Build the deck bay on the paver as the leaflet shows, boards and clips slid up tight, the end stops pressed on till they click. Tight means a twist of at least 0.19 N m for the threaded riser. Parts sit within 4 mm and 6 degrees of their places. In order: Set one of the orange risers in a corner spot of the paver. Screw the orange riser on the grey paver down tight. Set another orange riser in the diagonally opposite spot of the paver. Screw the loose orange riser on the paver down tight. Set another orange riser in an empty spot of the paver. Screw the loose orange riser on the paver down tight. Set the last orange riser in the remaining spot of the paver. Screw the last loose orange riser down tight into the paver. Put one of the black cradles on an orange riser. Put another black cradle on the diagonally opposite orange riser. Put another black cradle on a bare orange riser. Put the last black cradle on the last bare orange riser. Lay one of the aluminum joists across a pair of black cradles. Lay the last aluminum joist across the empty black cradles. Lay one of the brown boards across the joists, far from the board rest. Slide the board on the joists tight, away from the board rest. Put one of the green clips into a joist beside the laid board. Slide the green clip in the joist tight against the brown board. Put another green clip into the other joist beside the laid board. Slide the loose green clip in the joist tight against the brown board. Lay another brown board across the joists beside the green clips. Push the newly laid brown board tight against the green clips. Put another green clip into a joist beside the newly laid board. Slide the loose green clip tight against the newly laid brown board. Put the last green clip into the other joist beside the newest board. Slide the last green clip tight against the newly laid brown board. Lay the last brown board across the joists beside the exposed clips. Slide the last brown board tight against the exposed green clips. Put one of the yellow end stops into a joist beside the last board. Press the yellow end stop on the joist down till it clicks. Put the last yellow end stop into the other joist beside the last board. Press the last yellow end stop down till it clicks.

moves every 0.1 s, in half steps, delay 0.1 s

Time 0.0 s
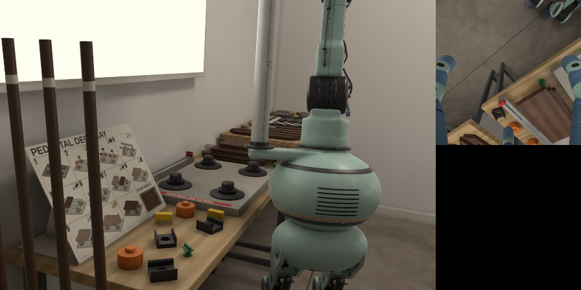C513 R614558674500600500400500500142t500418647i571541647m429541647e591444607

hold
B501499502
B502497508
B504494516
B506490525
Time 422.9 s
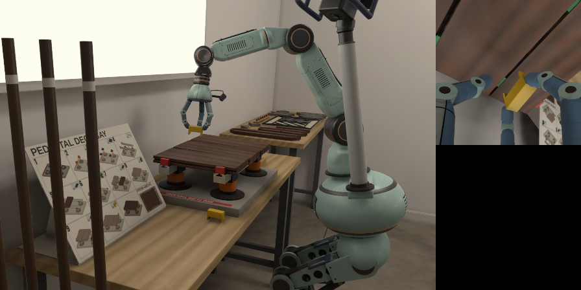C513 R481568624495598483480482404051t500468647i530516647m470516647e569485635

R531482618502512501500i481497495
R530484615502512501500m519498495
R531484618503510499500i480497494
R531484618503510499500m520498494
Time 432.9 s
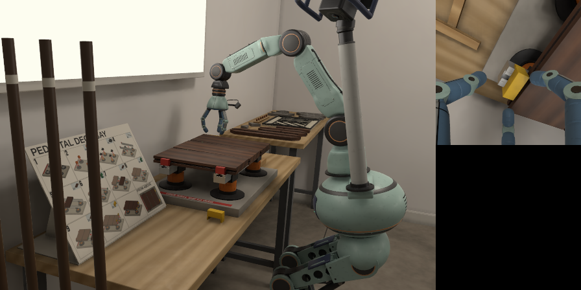C513 R497585688497600491464490407065t500459646i535520647m465520647e569489654

R502504505492500503500
R502504505492500503500
R503504504494500503500
R501506503
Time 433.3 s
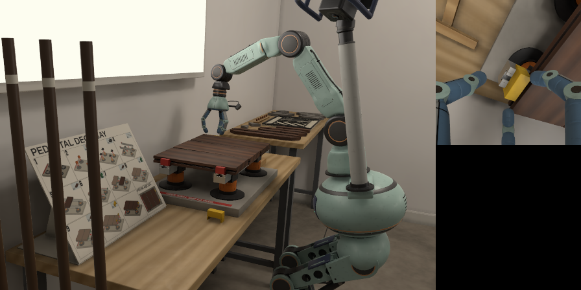C513 R497586689494599485465484408065t500459646i535520647m465520647e569490655

R501510503498500499500
R500512500
R500512500
R500512500
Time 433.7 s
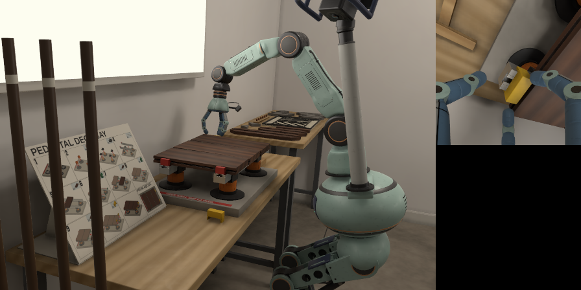C513 R497588689494598484465483408065t500459646i535520647m465520647e568491656

R500514500
R500516500
R500516500
R500510500
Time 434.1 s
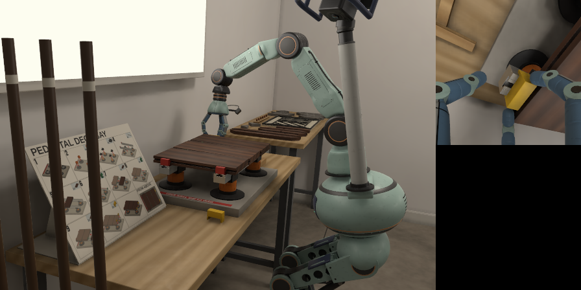C513 R497591689494599484465483408065t500459646i535520647m465520647e567492657

R500504500
hold
hold
Rt500505500i496498500m505498500
hold
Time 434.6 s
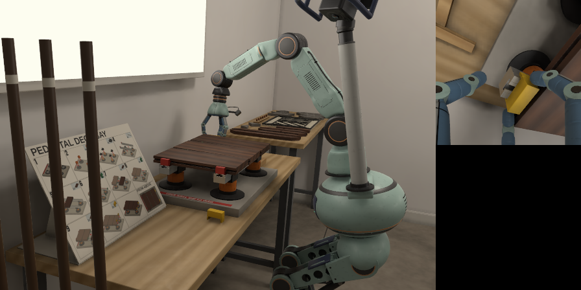C513 R497592689494599484465483408064t500460646i535520647m466520647e566492657

Ri496498500m505497500
Rt500505500i501500500m504497500
Rt500501500i497498499m502498499
Rt500505499i491495498m507496498
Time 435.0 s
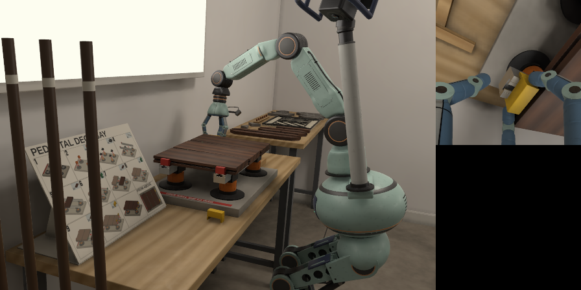C513 R497592689494599484465483408056t500466646i534519647m470517647e566492657

Rt500508497i485492496m513493495
Rt500510497i483491495m515491495
hold
R501500503t500503499m514493495
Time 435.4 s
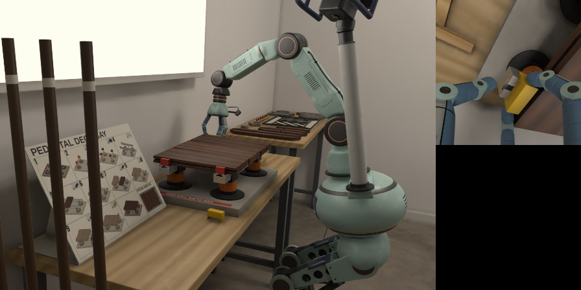C513 R497592689494598484465483408046t500475644i532516646m471515646e566492657

hold
hold
R501498503
R501496503
R503494504
hold
R500494504
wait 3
R502498505
R502502505
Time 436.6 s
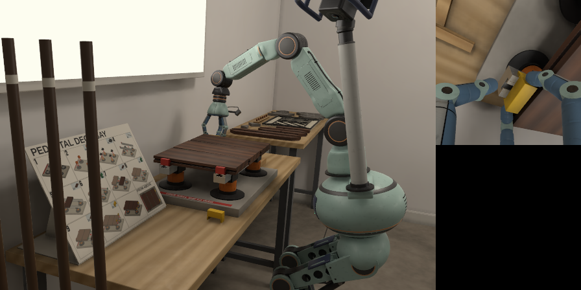C513 R497592688494599484465483408045t500476643i532516646m471514646e567492657

hold
R501500503
hold
Rt500492504i496502501m501503501
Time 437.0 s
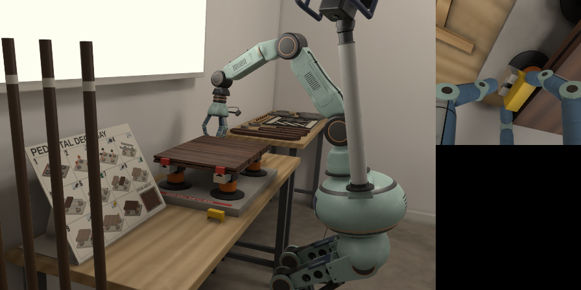C513 R497592689494599484465483408045t500476643i532514646m471513646e566492657

Rt500485504i501505501m495508501
Rt500483503i505509501m491511501
R499500502i505508499m491510500
R499500502i505507499m495504500
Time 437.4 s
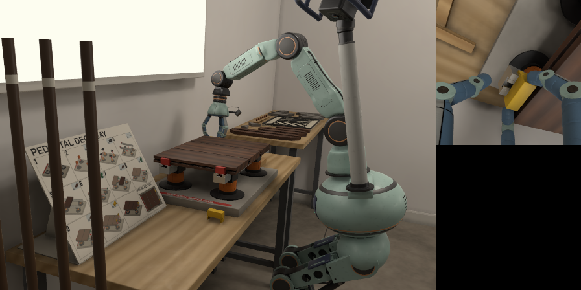C513 R497592689494599484465483408064t500461647i535520647m465521647e567492657

Ri502501500m498501500
Ri500499500
Ri499498500m500499500
hold
R501500503
R503500504
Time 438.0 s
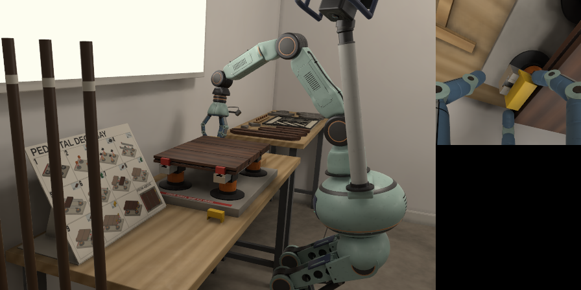C513 R497592689494599484465483408069t500458647i537522647m462522647e567492657

R503500504
R501500503m501500500
R501500503
R501494503
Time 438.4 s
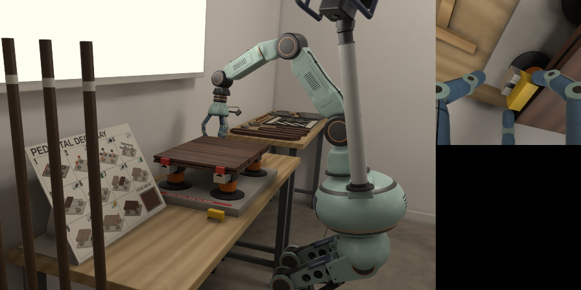C513 R497592690494599484465483408069t500458647i537522647m463522647e567492657

R500486500
R499480497504500500500
R497478496508500497500
R498478495511500497500
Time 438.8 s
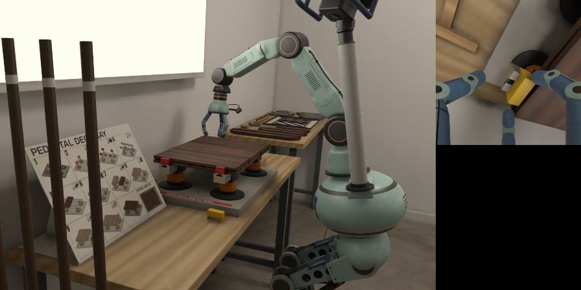C513 R497588690495599487465486408069t500458647i537522647m463522647e568490656

R497482496511500497500
R499490497506500497500
R500496500
hold
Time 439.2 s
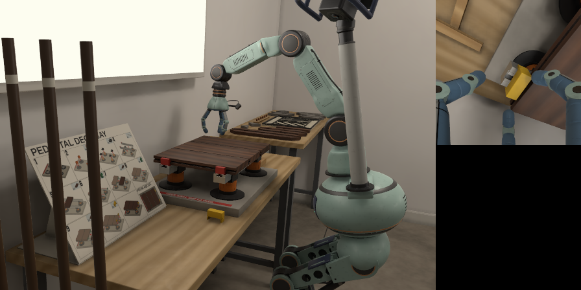C513 R497586689497600492464491407069t500458647i537522647m463522647e569489654

hold
R499472497500502500500t500497500i502501500m498501500
R500442491500504500500
R502424471499516497500
R500420448500530496500
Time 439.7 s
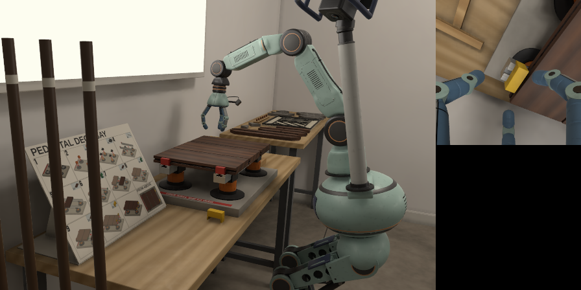C513 R497577688497600492461491408072t500455647i538522647m462522647e572487651

R497440419501546494500
R496468396502560492500
R495494384503568490500
R494508379503572490500
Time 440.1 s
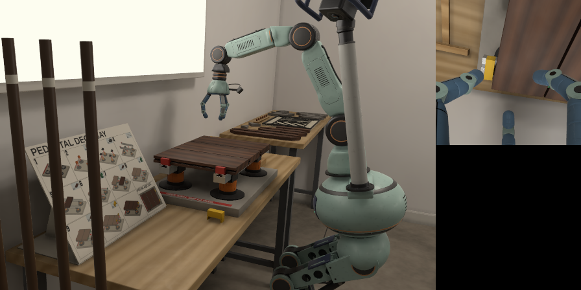C513 R497566669499600495429496430073t500455647i538522647m462522647e577482643

R495516377502574492500
R496518376504576493500
R495518377505574496500
R495518377505574496500
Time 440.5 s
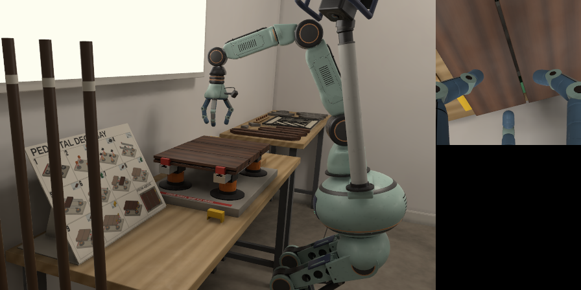C513 R496570642503600499402502478073t500455647i538522647m461522647e577481636

R496518378505574496500
R496518376505576496500
R496518376505576496500
R493516376506574497500
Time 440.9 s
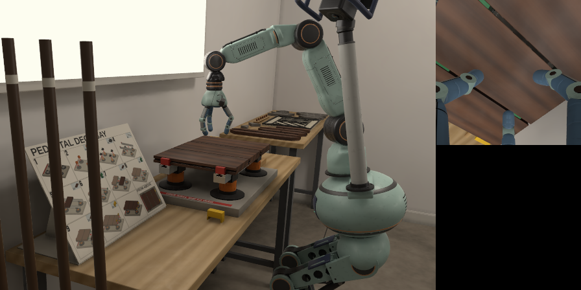C513 R495573615506600502406504534073t500455647i538522647m461522647e572484629

R494518375508574497500
R495518377508574497500
R496518378510574498500
R495518377509574500500
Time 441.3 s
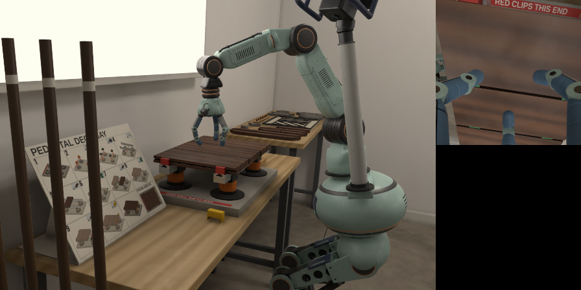C513 R494577587509599506438501579073t500455647i538522647m461522647e563490617

R495518377511574501500
R496518376511574501500
R495520377512574502500
R496528383512572502500
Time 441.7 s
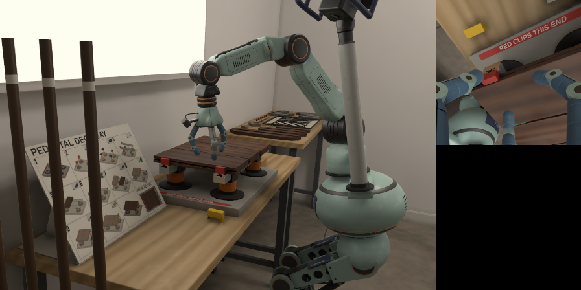C513 R493581560512599509489492599073t500455647i538522647m461522647e555502601

R501550394512566502500
R505572414510556503500
R509590444507540504500
R513600471504524502500
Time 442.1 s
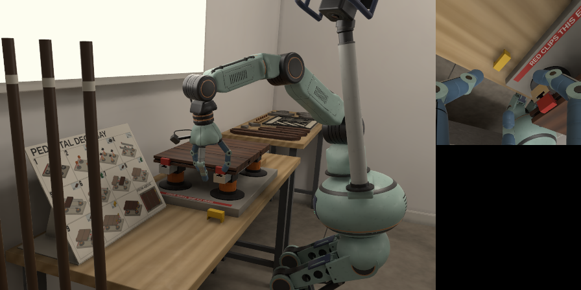C513 R494593539515598512535483592073t500455647i538522647m461522647e549517586

R512584490502512501500
R508558502
R504530505
hold
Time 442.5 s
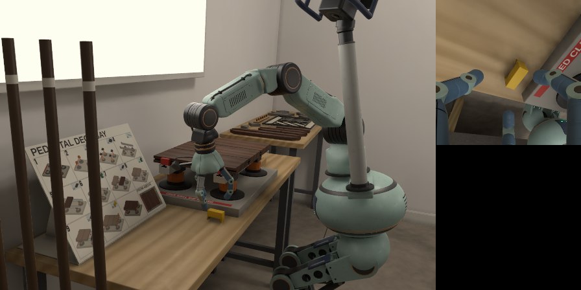C513 R496610537516598513542482589073t500455647i538522647m461522647e548521585

hold
hold
R499514497500498500500
R497530496
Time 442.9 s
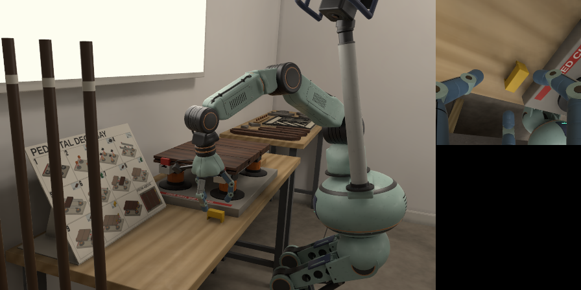C513 R496610537515598512542482589073t500455647i538522647m461522647e548521584

R498536499500498500500
R502534501
R505532503
R504528505
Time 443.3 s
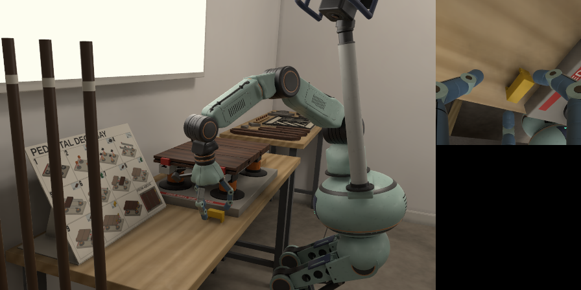C513 R496618537515598513541482590073t500455647i538522647m461522647e547524583

R503518504
hold
hold
hold
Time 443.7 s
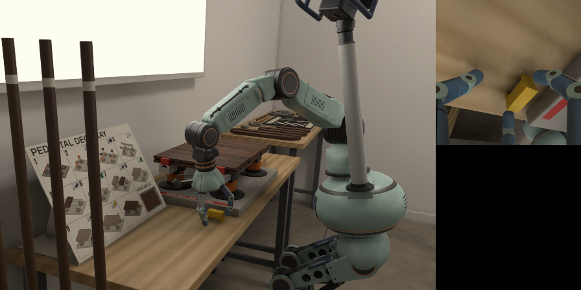C513 R497621537515598512541482590073t500455647i538522647m461522647e546524583

R497500501500498500500
R496500500498496499500
hold
hold
hold
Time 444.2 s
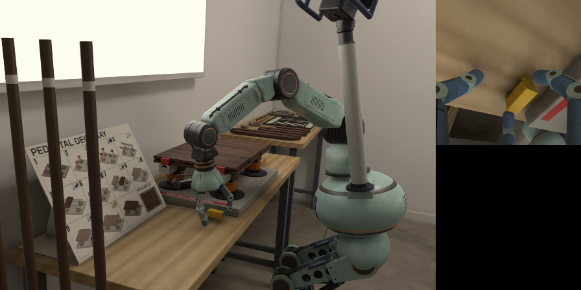C513 R496621537516598512539483590073t500455647i538522647m461522647e546525583

Rt500512500i490494500m510494500
hold
Rt500505500i497498500m504498500
Rt500504498i494497498m506496498
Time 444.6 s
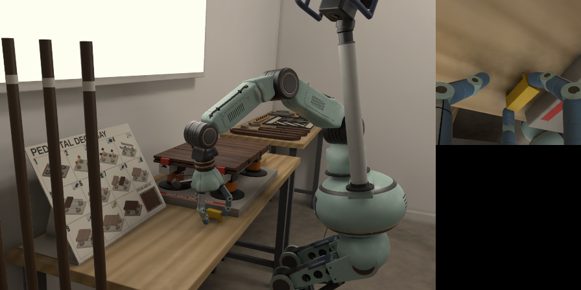C513 R496621537516598512539483590056t500465647i532518647m468518647e546525583

Rt500507497i489494496m511494496
Rt500512496i483491494m516491494
Ri485492495
Rt500505499i485495496m515495496
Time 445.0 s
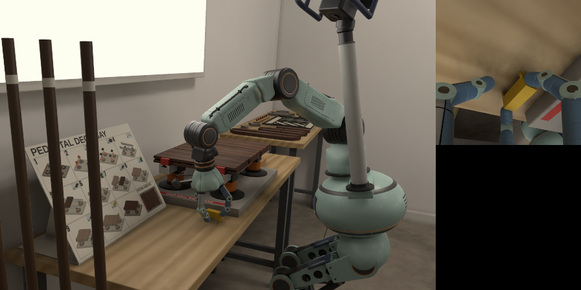C513 R496621537515598512539483590045t500475643i530513645m469513645e546525583

Rt500501500
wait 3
Rt500498501i488497497m512497497
Rt500492502i495501499m505501499
Rt500486503i503506501m497506501
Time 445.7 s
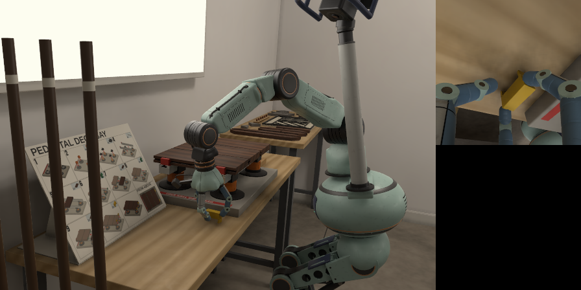C513 R496621537515598512539483590045t500475644i531512645m469512645e546525583

Rt500485502i506507501m494507501
Ri506508501m494508501
Rt500495501i504506501m496506501
Ri501503500m499503500
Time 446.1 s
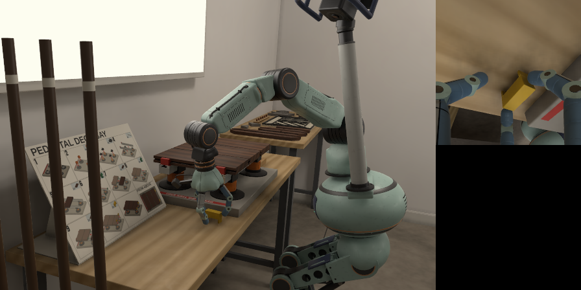C513 R496621537515598512539483590065t500459646i536519646m464519646e546525583

Ri500501500
hold
R498500499
R497500496
hold
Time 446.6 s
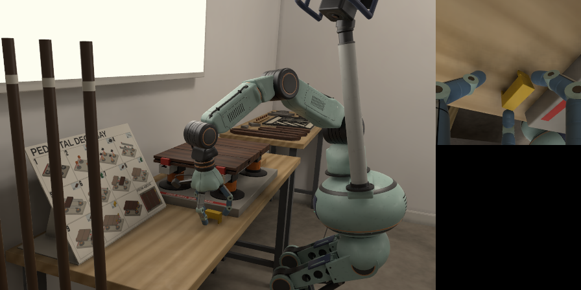C513 R496621537516598512539483590068t500458647i536521646m464521646e546525583

R499500497
hold
R499500497501502503500
R498502499503504504500
R500502500503504504500
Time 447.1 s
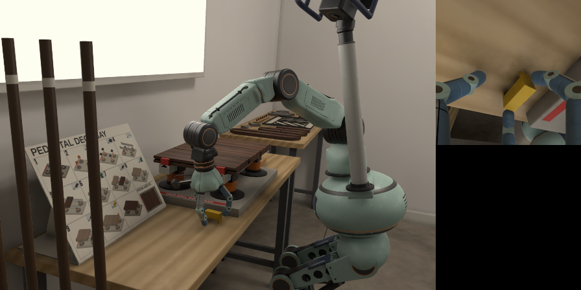C513 R496621537514598512540483590068t500458647i536521646m464521646e546526583

R500504500502504505500
R500504500502504505500
R501504498502506505500
R501502498503504504500
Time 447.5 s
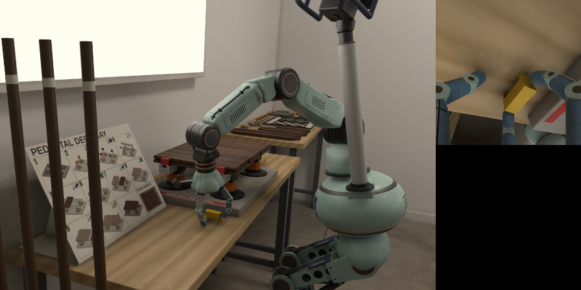C513 R496622537511598513544483588068t500458647i536521646m464521646e547524583

hold
hold
hold
Rt500506500i492495500m509495500
hold
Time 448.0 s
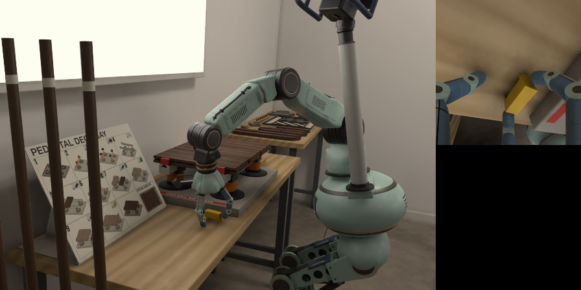C513 R496622537510598514545483587065t500459647i535520646m465520646e547525582

Rt500506500i496498500m504498500
hold
Rt500504499i495498499m505498499
Rt500507498i489494497m511494497
Rt500511496i483491494m517491494
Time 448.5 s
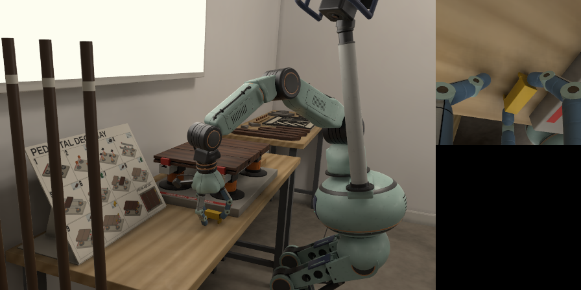C513 R496622537510598514545483587054t500467646i532517647m469517647e547525582

hold
hold
Ri485496496m515496496
hold
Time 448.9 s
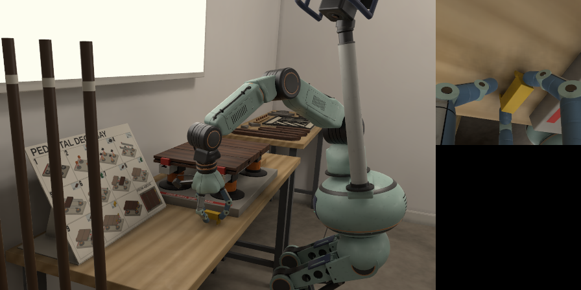C513 R496622537510598514545483587043t500476643i531512645m470512645e547525582

Rt500492503i498503501m502503501
Rt500492504
Rt500493503i497504501m503504501
Ri495504501m504504501
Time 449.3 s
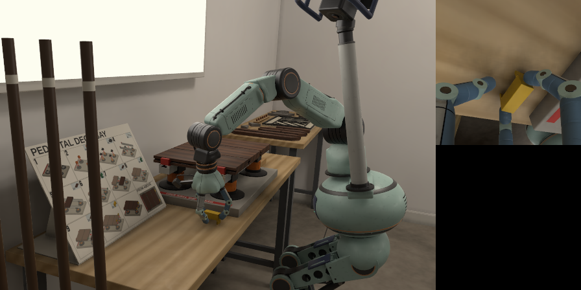C513 R496622537510598514545483587050t500470646i532514647m469514647e547525582

Ri494503500m506504500
Ri493502500
Ri493501499m507501499
Ri492500499m507500499
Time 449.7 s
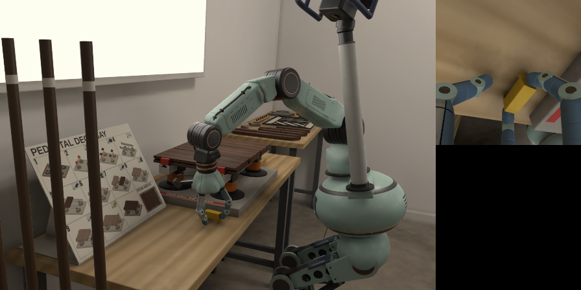C513 R496622537510598514545482587053t500468646i531518648m469518648e547525582

R500492500m508500498
R497466496i491499498m509499498
R493434492
R493404492499496502500i490498497m510498498
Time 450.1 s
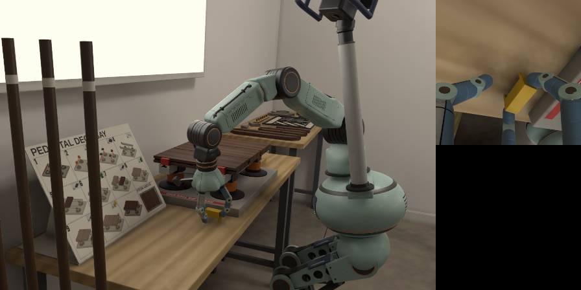C513 R495617536510598514545482587053t500468646i531518648m469518648e548522583

R494388499497490501500i489497497m510497498
R497382510496484498500m511497497
R503386524495474497500i488497497
R514398546495460497500m512497497
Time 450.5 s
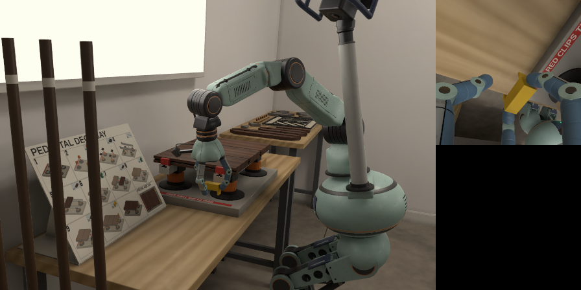C513 R494592537509599513537485592052t500468646i531518647m469518647e553512587

R525416572493448496500i487497496m512497497
R534446595490436497500m513497497
R540468609488428496500i487496496
R542480613490426497500i486497496m514497496
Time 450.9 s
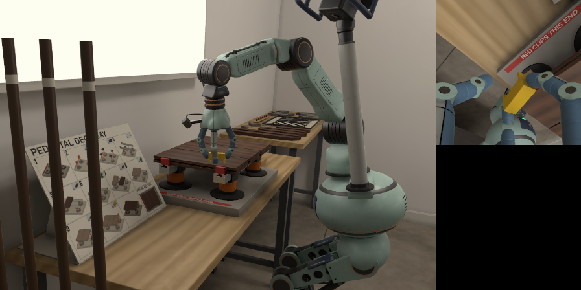C513 R500577554506599509494491599052t500468646i530517647m469517647e563493605

R542484613489424499500m515497496
R544484614491422500500
R544484614493424501500i485497496m516497496
R543484615493424501500
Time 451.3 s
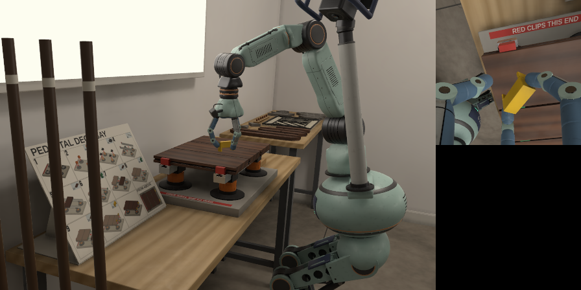C513 R509573579503600504441498580051t500468646i530516647m469516647e579480623

R545482616493422501500i484497496m517497495
R544482614494422503500
R542484613495424504500i483498496m518496495
R542484613497424505500
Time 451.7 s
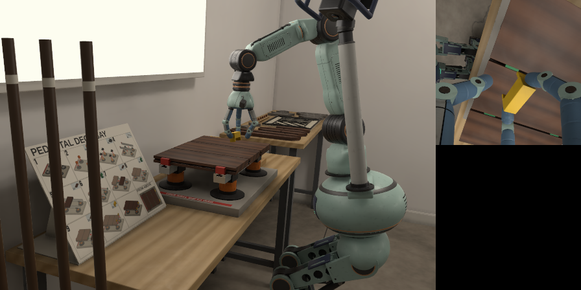C513 R519569604500600498406500534051t500468646i530516647m470516647e598474635

R541484615496422507500i482498495
R541484615496424507500i481497495m519497495
R542484617498422508500
R541484615500424509500i480497494m519497494
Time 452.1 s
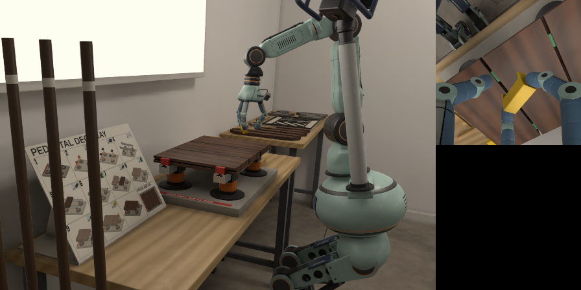C513 R529566629496600493403495477051t500468646i531516647m470516647e614472635

R541484615501424512500
R542488617501422512500i479497494m520497494
R539502611502426510500
R532526598502436510500i478497494m521497494
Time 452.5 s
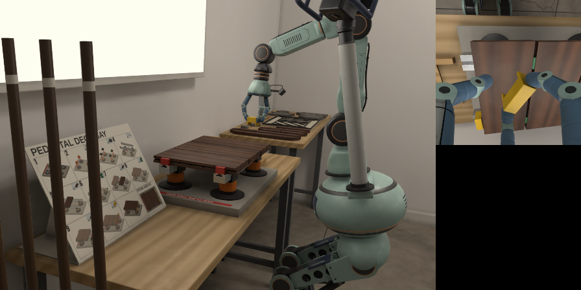C513 R538563654493599488432486428051t500468646i531516647m470516647e616472627

R527554582502448510500
R518580557503464506500i477497493
R511592535503478504500m522497493
R503576515i477497493
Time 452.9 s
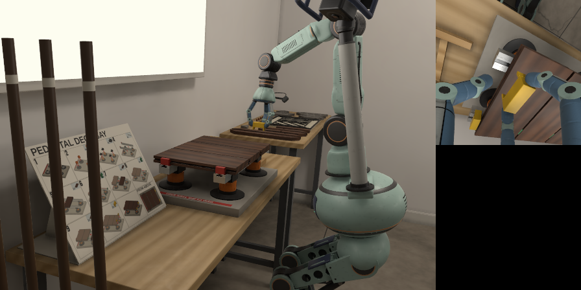C513 R544577669491598485463483409051t500468646i530516647m470516647e606473630

R500550504503498499500i476497493
R500524500i476497492m523497493
Ri475497492
hold
